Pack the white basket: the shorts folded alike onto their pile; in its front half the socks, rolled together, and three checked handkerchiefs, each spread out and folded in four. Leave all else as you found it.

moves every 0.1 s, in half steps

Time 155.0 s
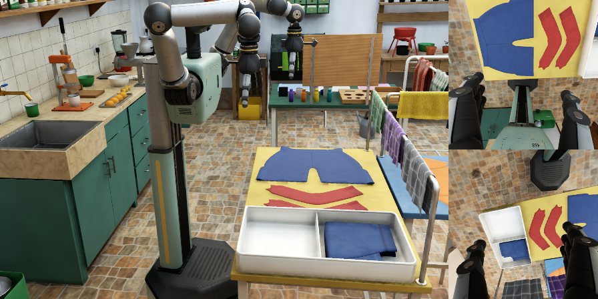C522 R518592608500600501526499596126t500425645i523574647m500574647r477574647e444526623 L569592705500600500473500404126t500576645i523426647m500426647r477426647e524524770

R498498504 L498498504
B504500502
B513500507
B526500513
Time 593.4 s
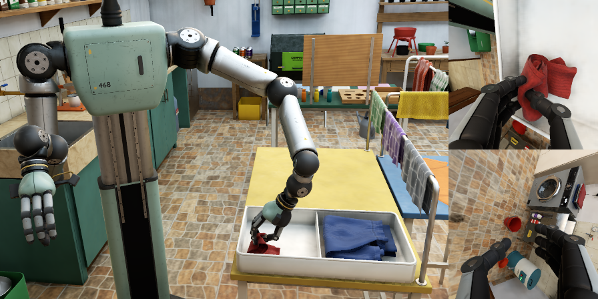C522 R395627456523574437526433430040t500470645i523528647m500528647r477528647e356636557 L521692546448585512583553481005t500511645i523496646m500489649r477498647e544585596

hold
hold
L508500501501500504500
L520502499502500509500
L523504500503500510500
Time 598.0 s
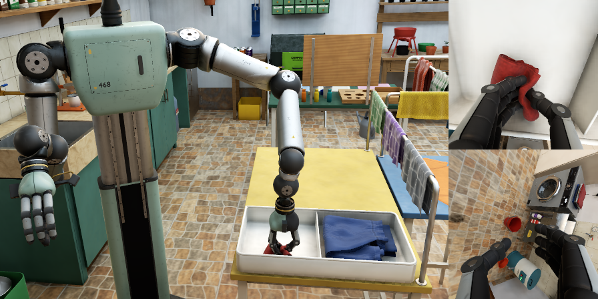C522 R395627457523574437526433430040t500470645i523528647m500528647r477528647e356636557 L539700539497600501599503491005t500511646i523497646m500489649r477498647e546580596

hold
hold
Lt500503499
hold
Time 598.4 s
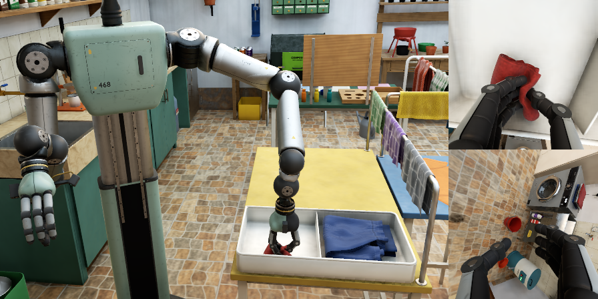C522 R395627457523574437526433430040t500470645i523528647m500528647r477528647e356636557 L539700539496600501600504491006t500514646i523498646m500491648r477498646e546580596

Lt500508502
Lt500508502
Lt500508502
Lt500508502
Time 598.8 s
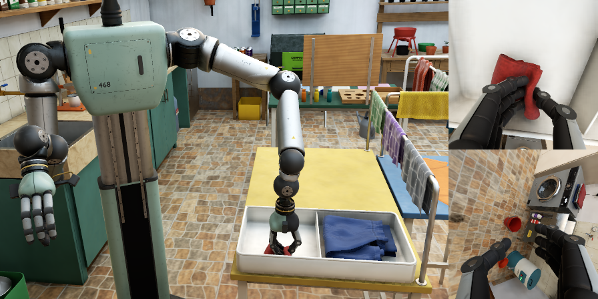C522 R395627456523574437526433430040t500470645i523528647m500528647r477528647e356636557 L539700539497600501600504491008t500522648i523499645m500497646r477500645e546580596

Lt500509501
Lt500509501
Lt500509501
Lt500509501
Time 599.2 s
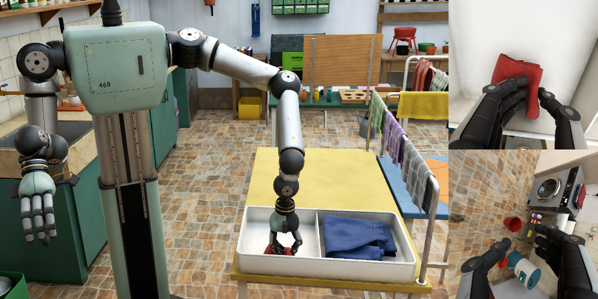C522 R395627456523574437526433430040t500470645i523528647m500528647r477528647e356636557 L539700539497600501600504491016t500533649i523500645m500499645r477501645e546580596

Lt500509501
Lt500509500
Lt500509500
L498492501t500509500
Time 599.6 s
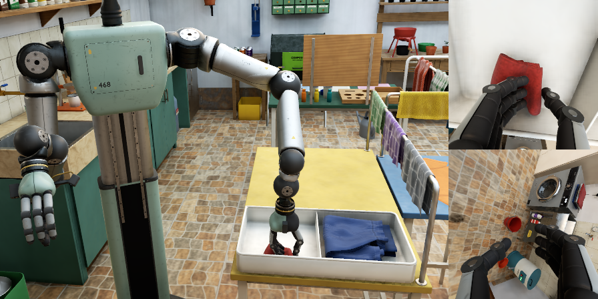C522 R395627456523574437526433430040t500470645i523528647m500528647r477528647e356636557 L539700539497600501600504491025t500542650i523500645m500499645r477501645e546580596

L500488500t500509500
L500482500t500509499
L501480502t500509499
L500478503t500508499
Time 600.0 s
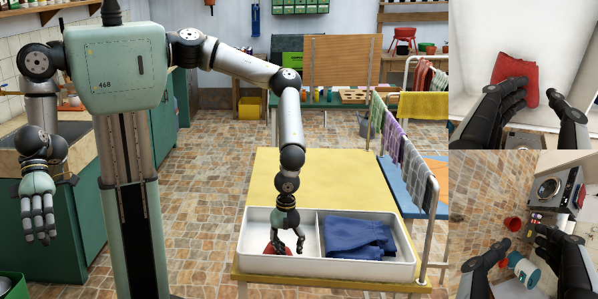C522 R395627456523574437526433430040t500470645i523528647m500528647r477528647e356636557 L540697539497600501600503491035t500552649i523500645m500499645r477501645e547579597

L498484501t500508499
Lt500506499
Lt500505499
Lt500505498
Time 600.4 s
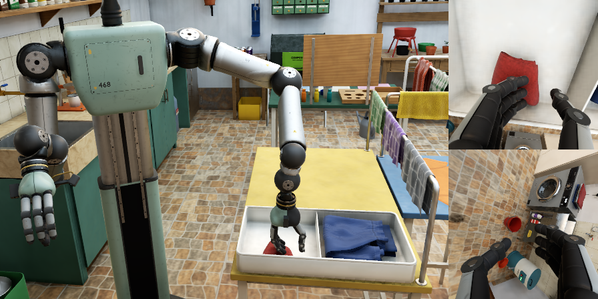C522 R395627456523574437526433430040t500470645i523528647m500528647r477528647e356636557 L540695539497600501600503491042t500558648i523500645m500499645r477501645e547578598

hold
Lt500504498
Lt500505498
Lt500505498
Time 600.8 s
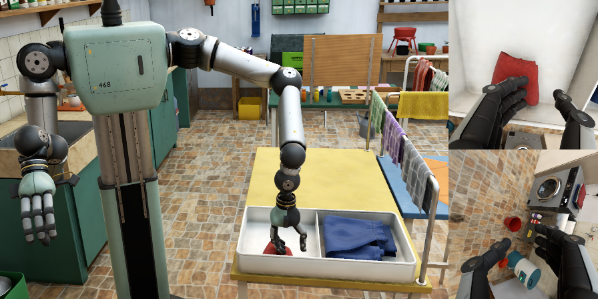C522 R395627456523574437526433430040t500470645i523528647m500528647r477528647e356636557 L540695539497600501600503491046t500563646i523500645m500499645r477501645e547578598

hold
Lt500503499
L498494501t500485502i500487502m500487502r500487502
L497476503499504498500t500465500i500474502m500474502r500474501
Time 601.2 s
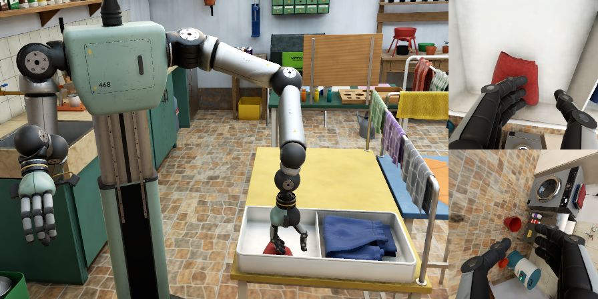C522 R395627456523574437526433430040t500470645i523528647m500528647r477528647e356636557 L540695539497600501600503491049t500560646i523494646m500494646r477496646e547578598

L494454502499508496500r500476501
L493442501498510494500i500481500m500481500r500480500
L493442501498510494500
L493440501499510496500
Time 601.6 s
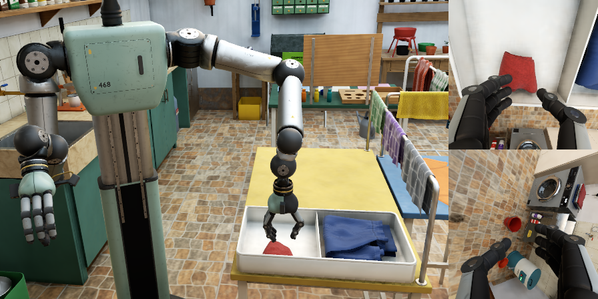C522 R395627457523574437526433430040t500470645i523528647m500528647r477528647e356636557 L539683539501600499599499483043t500532645i523472646m500472647r477473646e550572601

L494442502501510494500i500498500
L494442502501510494500
L493442501499510496500
L491442502499510496500
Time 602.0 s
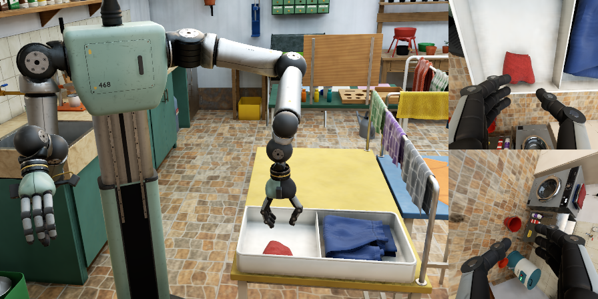C522 R395627456523574437526433430040t500470645i523528647m500528647r477528647e356636557 L538670539504600498597495476043t500531645i523471646m500471646r477471646e552567604

L493442503501510494500
L494442502501508494500
L493446501499508496500
L494464499
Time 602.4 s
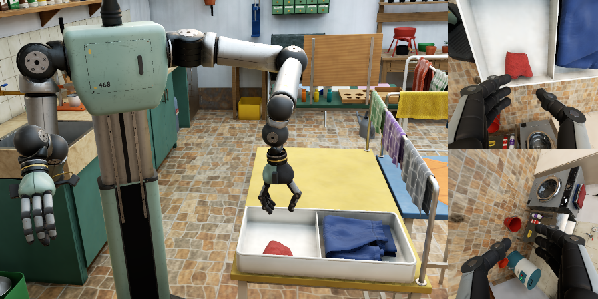C522 R395627456523574437526433430040t500470645i523528647m500528647r477528647e356636557 L537659539508600497595492469043t500531645i523471646m500471646r477471646e553563606

L497486503
hold
hold
L497498500499502498500
L494498499
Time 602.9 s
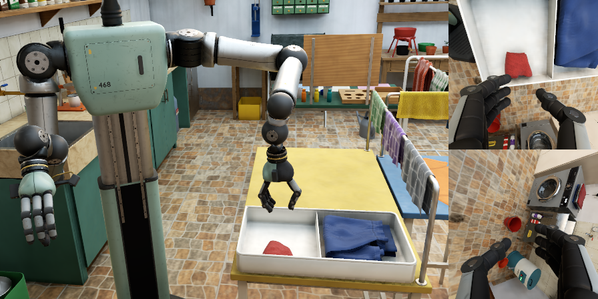C522 R395627456523574437526433430040t500470645i523528647m500528647r477528647e356636557 L537658539508600497595491469043t500531645i523471646m500471646r477471646e553562607

L489500493497500500500
L482504481493500503500e498496488
L475506469488500504500e498498488
L466506458484500505500
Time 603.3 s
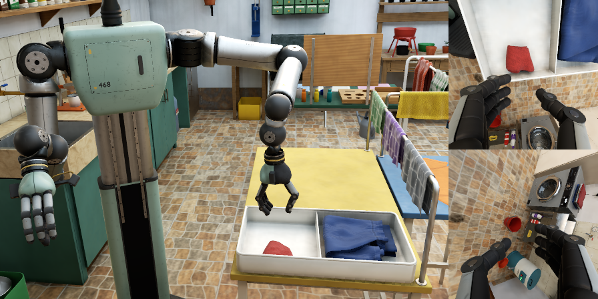C522 R395627457523574437526433430040t500470645i523528647m500528647r477528647e356636557 L534659535507599492595491469043t500531645i523471646m500471646r477471646e553562605

L456506448479500506500
L447506440476500509500
L439502434472500510500
L430498425469498512500
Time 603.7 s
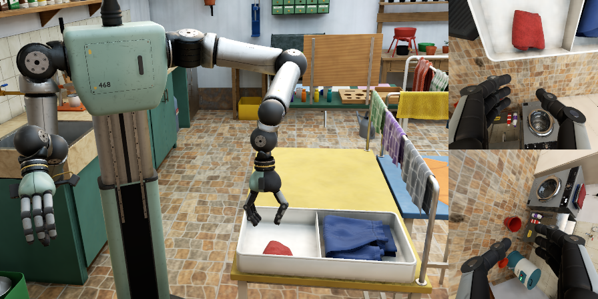C522 R395627456523574437526433430040t500470645i523528647m500528647r477528647e356636557 L523661521500597475595492471043t500531645i523471646m500471646r477471646e552565603

L423492420466496515500e492516481
L415486417463496517500
L411476418462494520500
L409466422462490523500
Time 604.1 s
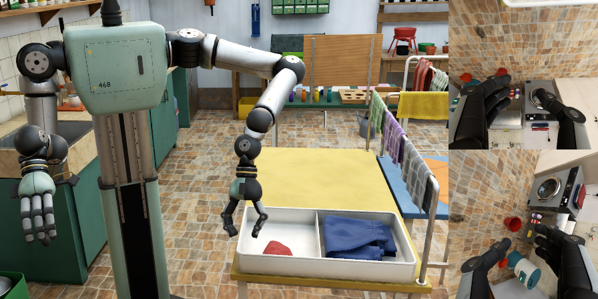C522 R395627456523574437526433430040t500470645i523528647m500528647r477528647e356636557 L505658503490586451597497476043t500531645i523471646m500471646r477471646e550570599

L405454420460488527500e489528483
L410446426460486530500e489526483
L415434432459482533500e486532486
L422428442461478534500e484536487
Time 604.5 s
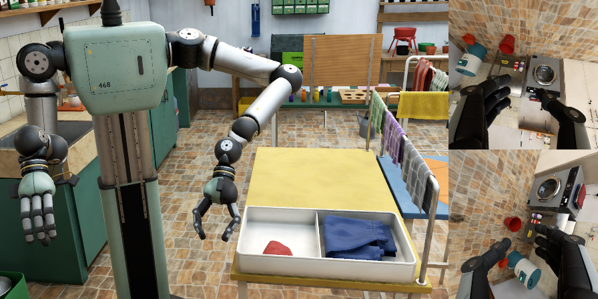C522 R395627456523574437526433430040t500470645i523528647m500528647r477528647e356636557 L486646485481565426598513486043t500531645i523471646m500471646r477471646e547576596

L432422450462476538500e484538490
L445420460464476542500e483536488
L461418470467472542500e481536489
L472420478471470544500e478540489
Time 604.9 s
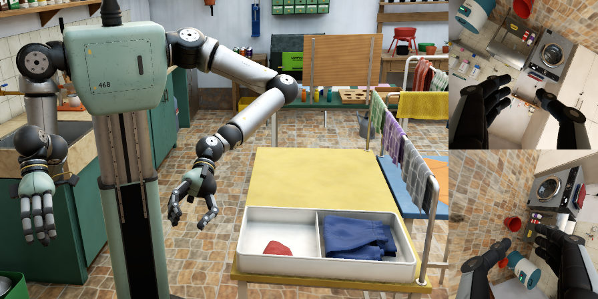C522 R395627456523574437526433430040t500470645i523528647m500528647r477528647e356636557 L474628475481537409591540498043t500531645i523471646m500471646r477471646e543584593

L486424488473468547500e478542492
L497432497476468547500e477540493
L508442504481468546500e477538493
L519452511483468547500e475538494
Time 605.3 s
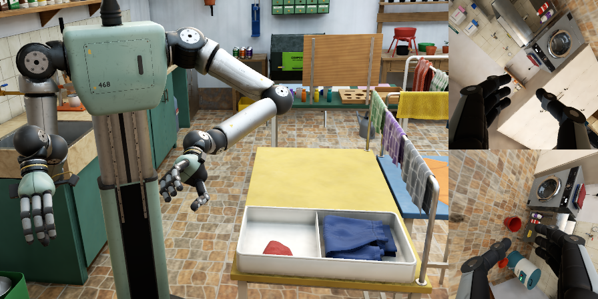C522 R395627456523574437526433430040t500470645i523528647m500528647r477528647e356636557 L473613473495517402571570508043t500531645i523471646m500471646r477471646e539592592

L525464516485468545500e475536494
L530474522488470543500e475532494
L531484526490470542500e476532496
L531492526493472539500e476530496
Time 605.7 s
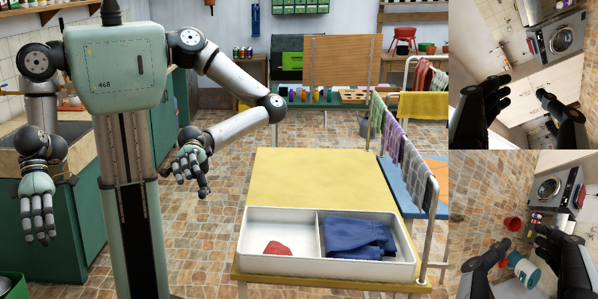C522 R395627456523574437526433430040t500470645i523528647m500528647r477528647e356636557 L481607477513510401540591514043t500531645i523471646m500471646r477471646e534599591

L530500527494474538500e479528496
L528506529496476534500e480526498
L523510528498480530500e482522499
L520510525498482527500e484518500
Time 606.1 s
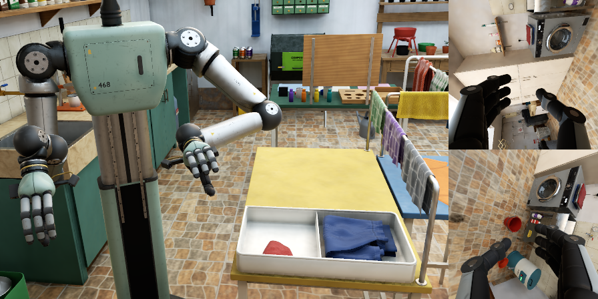C522 R395627456523574437526433430040t500470645i523528647m500528647r477528647e356636557 L487608483527513405512598517043t500531645i523471646m500471646r477471646e531604592

L516510523499484524500e486516498
L512508518498488517500e488512497
L508508514499490511500e492510499
L506506511501494507500e493506498
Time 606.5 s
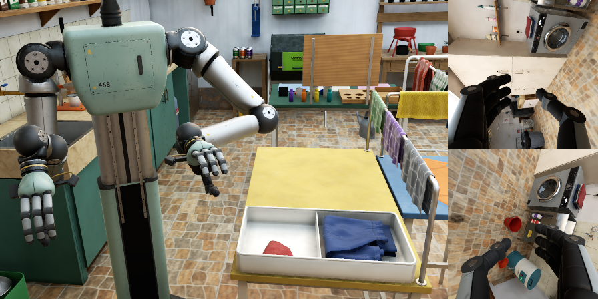C522 R395627456523574437526433430040t500470645i523528647m500528647r477528647e356636557 L491611487534517407496599516043t500531645i523471646m500471646r477471646e528607592

hold
hold
L497496503498500501500
hold
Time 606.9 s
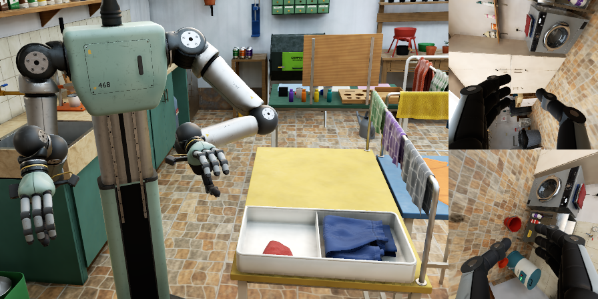C522 R395627456523574437526433430040t500470645i523528647m500528647r477528647e356636557 L491611488534517408494598516043t500531645i523471646m500471646r477471646e528607592

L497498503500500500500
B500501502
B500504508
B499509518
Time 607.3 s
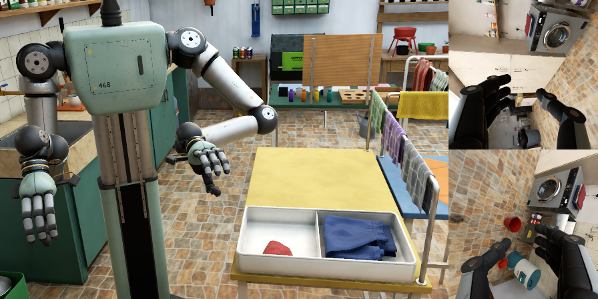C522 R397627456524574438526433430040t500470645i523528647m500528647r477528647e357636557 L492611489535517408494598516043t500531645i523471646m500471646r477471646e529608593

B499514527
B499518536
B498522544
B497525551
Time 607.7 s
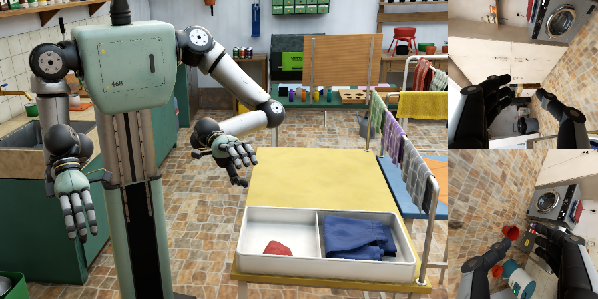C522 R421627460531575441534433434040t500470645i523528647m500528647r477528647e371636555 L513611502545518413492598516043t500531645i523471646m500471646r477471646e537607610

L501498504 B497528558
B497532566
B496533569
B496536573
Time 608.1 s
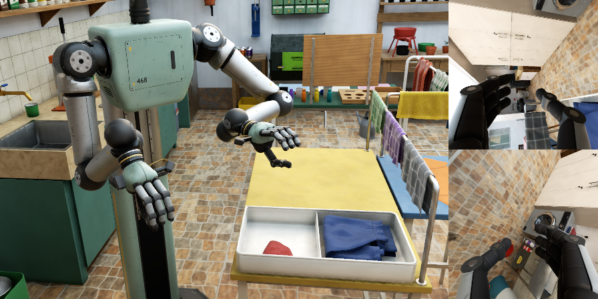C522 R457627470540575447544433440040t500470645i523528647m500528647r477528647e395636556 L540611527559517421490598514043t500531645i523471646m500471646r477471646e548607642

B496537576
B495538579
B495539580
B495539579
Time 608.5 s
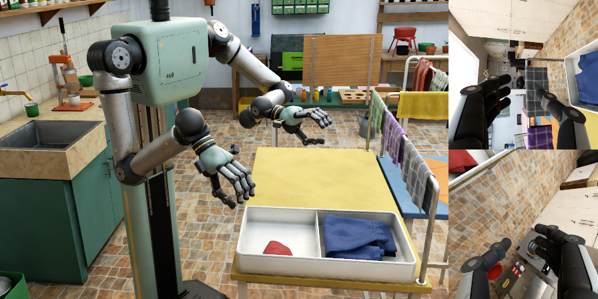C522 R505627494551575458557433452040t500470645i523528647m500528647r477528647e424636564 L572611570576518437486598511043t500531645i523471646m500471646r477471646e552607684

B495538578
B495537577
B496535571
B497533567
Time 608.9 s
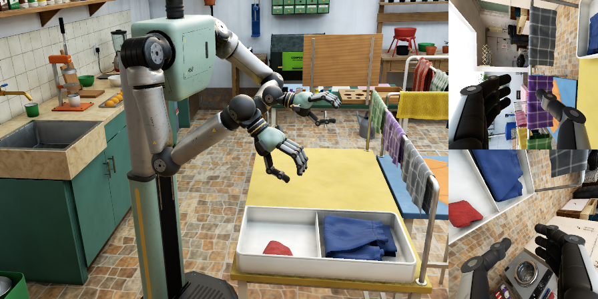C522 R549627535561575472568433469040t500470645i523528647m500528647r477528647e449636578 L594611625590517459484598507043t500531645i523471646m500471646r477471646e546607725

B497530562
B497527556
B497524549
B498520541
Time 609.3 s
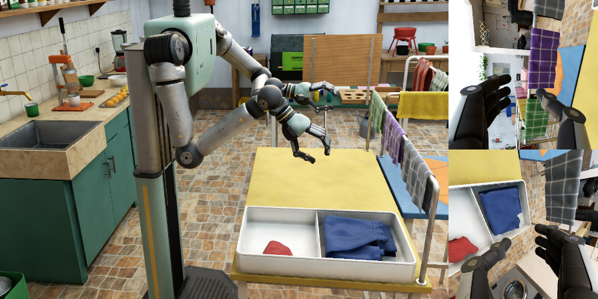C522 R571627567565575483572433482040t500470645i523528647m500528647r477528647e466636592 L600611664595517476483598504043t500531645i523471646m500471646r477471646e535607753

B499515532
B500511523
B500507514
hold
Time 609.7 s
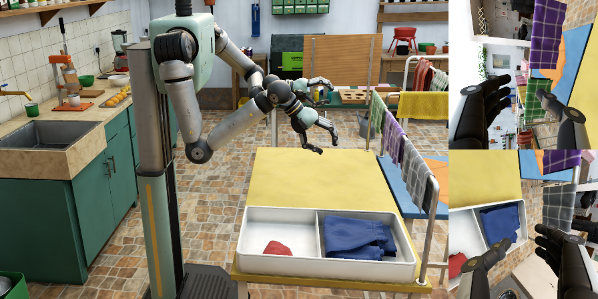C522 R579627582566575488573433487040t500470645i523528647m500528647r477528647e473636599 L601611681597517483483598503043t500531645i523471646m500471646r477471646e530607765

hold
hold
hold
hold
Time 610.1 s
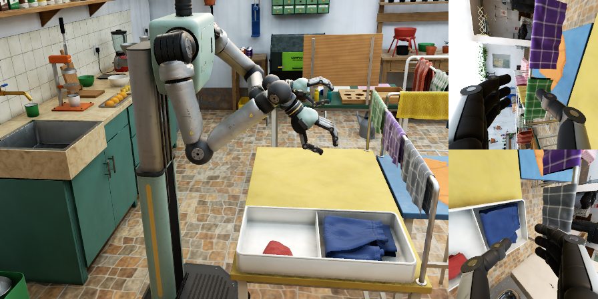C522 R579627581566574488573433487040t500470645i523528647m500528647r477528647e473636599 L601611680597517483483598503043t500531645i523471646m500471646r477471646e530607765

hold
hold
hold
hold
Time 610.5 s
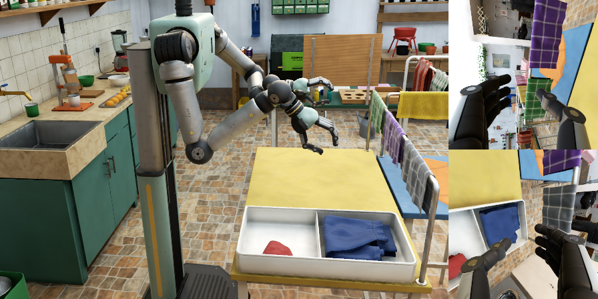C522 R579627581566574488573433487040t500470645i523528647m500528647r477528647e473636599 L601611680597517483483598503043t500531645i523471646m500471646r477471646e530607765

R497500500
R497506500e504508502 L497506500e500506500
R497518500e504520502 L497518500e500520500
R498530501e503534500 L497532500e503532500
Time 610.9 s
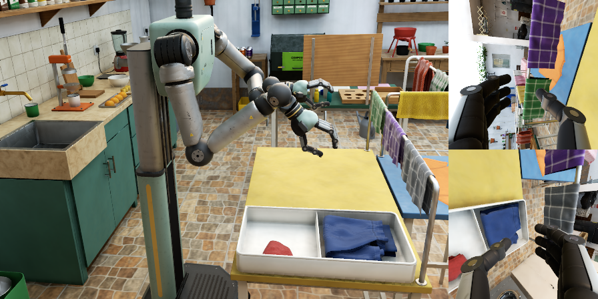C522 R579630581566574488573433487040t500470645i523528647m500528647r477528647e473638599 L601614680597517483483598503043t500531645i523471646m500471646r477471646e529609765

R498542501e501542504 L497542500e501540502
R497550500e500544513 L498548501e498542501
R497548500e501542514 L497548500e498542501
R497542500e502542506 L497542500e500540500
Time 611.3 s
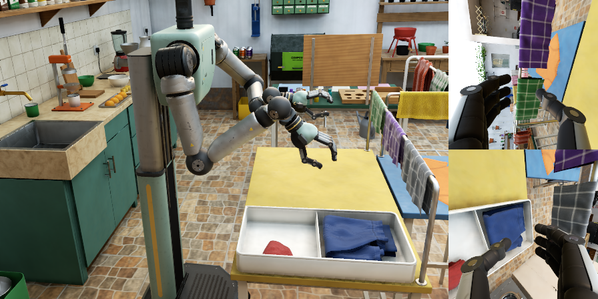C522 R579641582566575489573433487040t500470645i523528647m500528647r477528647e472647601 L601625680597517483483598503043t500531645i523471646m500471646r477471646e529619765

R497536500e504540499 L497536500e501538502
R497538500e504540499 L497538500e501540502
R497538500e504540499 L497538500e502540499
R499540498e503540503 L497540500e500540500
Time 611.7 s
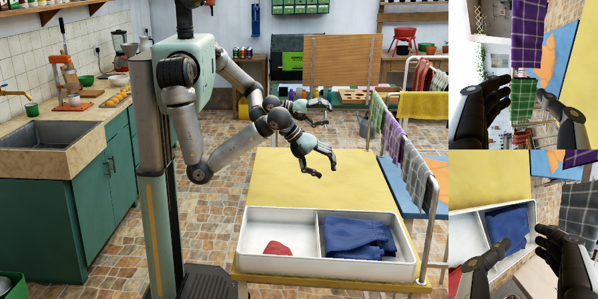C522 R579649581566574489573433487040t500470645i523528647m500528647r477528647e472656601 L601633680597517483483598503043t500531645i523471646m500471646r477471646e529628765

R499538498e503540503 L497538500e500540500
R498538501e503540500 L497538500e502540499
R497538503e503540500 L497538500e503538500
R497538500e503540500 L497538500e503540500
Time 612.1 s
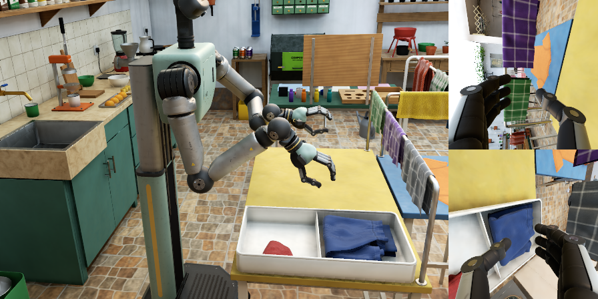C522 R579659582566574488573433487040t500470645i523528647m500528647r477528647e472665601 L601643680597517483483598503043t500531645i523471646m500471646r477471646e529637765

R497534500e505540493 L497534500e503540500
R497524500e509536482 L497524500e506536498
R497512500e508522488 L497512500e504522499
hold
